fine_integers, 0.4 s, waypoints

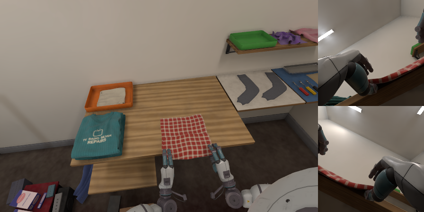R 619 -116 802, 99 12 -9, 8 2 100, 45, tips 21 23 154, 30 88 155, 6 89 155. L 636 133 801, 99 -13 -9, -9 1 -100, 44, tips 22 -24 153, 30 -89 155, 6 -87 155. Base. Camera 180 196 1660, 71 -6 -71, -15 -99 -6
61864,-11568,80225,12043,13655,12425,4523,2147,2270,15361,2954,8814,15486,566,8853,15462,63608,13320,80060,-12097,13745,-12538,4383,2157,-2366,15335,2960,-8869,15475,579,-8709,15482,0,0,0

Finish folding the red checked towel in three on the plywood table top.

61804,-11641,79850,12047,13657,12420,2937,2154,3125,15364,2952,7834,15488,568,8042,15462,63540,13349,79762,-12099,13745,-12537,2810,2162,-3095,15337,2958,-7882,15478,580,-7739,15485,1,-15,1
